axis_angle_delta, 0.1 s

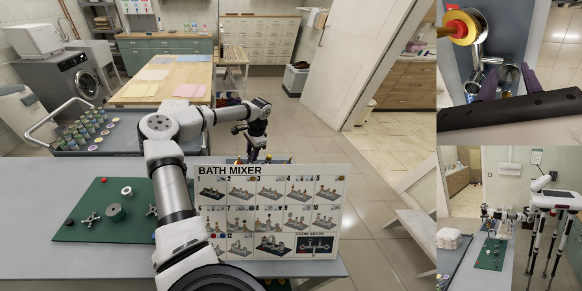R 785 -148 941, 0 0 -100, 96 29 0, 42. Base. Camera 254 0 1462, 75 0 -66, 0 -100 0

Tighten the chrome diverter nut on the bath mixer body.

position: 0.0 0.0 0.0; rotation: -0.07 -0.03 1.00 0.1; gripper: 2.7
base: 0.0 0.0 0.0
